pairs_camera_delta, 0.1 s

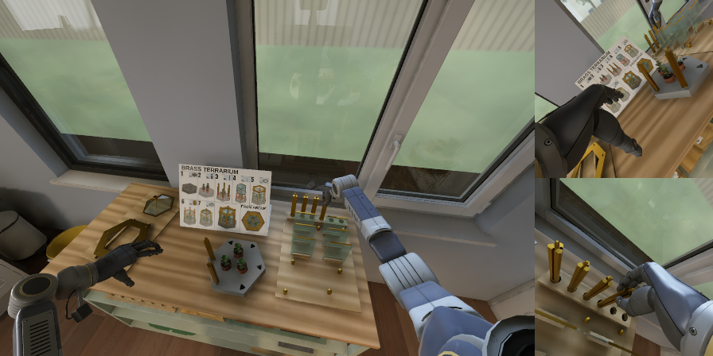R 260 107 878, 0 75 66, 16 -65 74, 4, tips 17 38 123, 24 60 125, 6 54 125, -10 40 61, -21 39 55. L -390 282 633, 19 53 83, -54 76 -36, 96, tips 15 12 123, 21 -106 124, 4 -106 125, -13 -107 122, -28 -104 102. Base. Camera 802, 0 -76 -66

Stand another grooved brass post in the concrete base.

R: position x=+0 y=-1 z=-1 grip=-4 thumb thumb_x=-1 thumb_y=+15 thumb_z=-6 index index_x=-2 index_y=-8 index_z=-3 middle middle_x=-1 middle_y=-7 middle_z=-4 ring ring_x=+0 ring_y=+0 ring_z=-2 little little_x=+0 little_y=+0 little_z=-1 | L: position x=+0 y=+0 z=+0 rotation rx=+0.1 ry=+0.0 rz=+0.0
